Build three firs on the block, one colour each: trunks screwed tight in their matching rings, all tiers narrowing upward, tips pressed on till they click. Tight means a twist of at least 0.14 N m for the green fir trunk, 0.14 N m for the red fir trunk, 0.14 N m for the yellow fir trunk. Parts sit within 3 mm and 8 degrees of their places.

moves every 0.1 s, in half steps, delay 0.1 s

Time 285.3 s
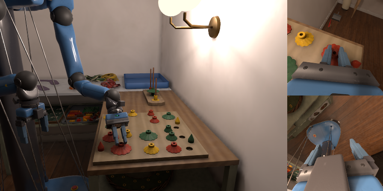C517 R391598432500600500469500405094e316550457 L478605431524564427405500468024e406560529

L500456500
L500442500
L498450500
L500468500
L500486500
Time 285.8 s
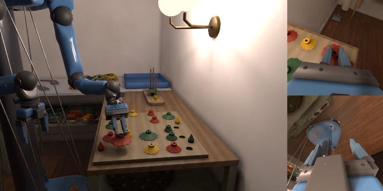C517 R390598432500600500469500405094e316550457 L478593431525564427405500468024e405561529

hold
hold
L502496514500496500500
L504492534500492500500
L508486564500488500500
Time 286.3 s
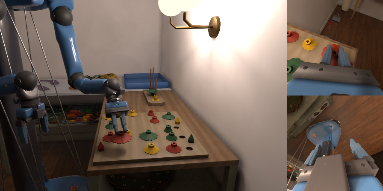C517 R391598432500600500469500405094e316550457 L478592433526564428406500466024e404561531

L512480590500482500500
L514478602500480500500
L514478606500478500500
L514478608500478500500
L514478610500478500500
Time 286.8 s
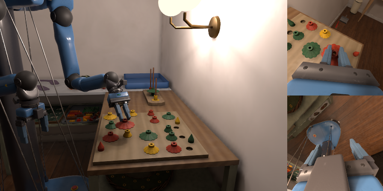C517 R390598432500600500469500405094e316550457 L481587459538564433413500450024e393564543

L514478610500478500500
L514478608502478500500
L516476608502476500500
L516478610500476500500
L514478610500478500500
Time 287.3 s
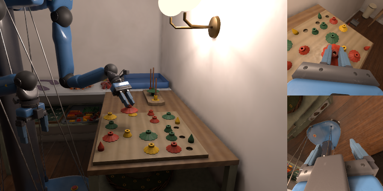C517 R390598432500600500469500405094e316550457 L485580489551564443425500433024e382564548

L514478610500478500500
L516478612500476500500
L516478612502476500500
L516476610502478500500
L516476610500478500500
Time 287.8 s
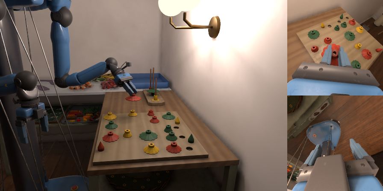C517 R390598432500600500469500405094e316550457 L489574520562564455441500419024e378564546

L516476612500476500500
L516478612502476500500
L516478612502476500500
L516476612502478500500
L516476614500478500500
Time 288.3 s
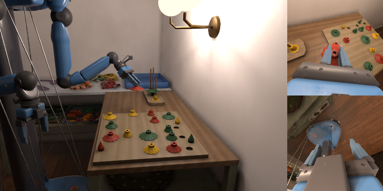C517 R390598432500600500469500405094e316550457 L493568550570564469459500409024e384564546

L516476614500476500500
L514476612502476500500
L512476612502478500500
L512474612500478500500
L514474614500476500500
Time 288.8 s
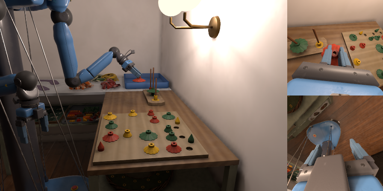C517 R391598432500600500469500405094e316550457 L496561581575564484479500402024e396564553

L514474612502476500500
L516474612502478500500
L520476610500478500500
L524478610500476500500
L530480608502476500500
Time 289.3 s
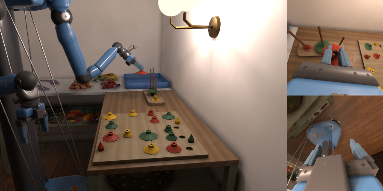C517 R390598432500600500469500405094e316550457 L501555612577564500500499400024e408559567

L536480606502476500500
L540482604500476500500
L544486602500476500500
L548492598502478500500
L546498588502480500500
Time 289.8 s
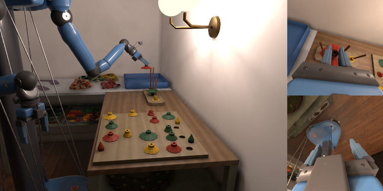C517 R391598432500600500469500405094e316550457 L512551641574565517522499402024e420550582

L534504562502484500500
L520510534502490498500
L510508514
L504502502500498500500
L500498498
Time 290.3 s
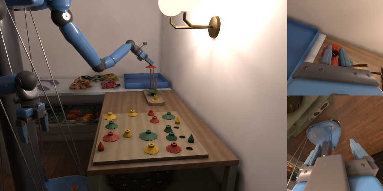C517 R391598432500600500469500405094e316550457 L518552653573564524532500405024e424546586

hold
L500502500
L500510500
L498518500
L498522500
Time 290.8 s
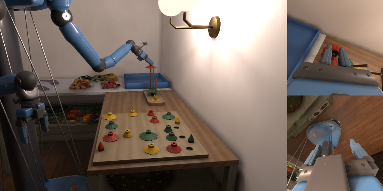C517 R391598432500600500469500405094e316550457 L518554653572565524532500405024e424547585

L500526500
L500538500
L500550500
L500570500
L500586500
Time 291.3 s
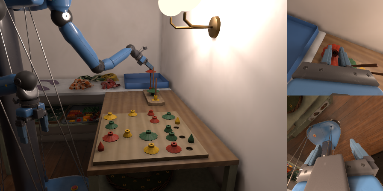C517 R391598432500600500469500405094e316550457 L518565653572564524532500405024e422549583

L500592500
L498592498
L498582498
L500566500
L500544500
